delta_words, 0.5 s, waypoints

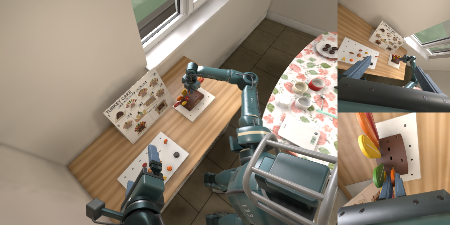R 62 965 670, -1 100 0, 73 1 -69, 8. L -108 462 93, -20 63 75, 53 -57 63, 110. Base. Camera 1114, -7 88 48, 100 8 0

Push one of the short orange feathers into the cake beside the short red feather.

R right 1 down 13 away 2 close 2 L right 0 B500500500
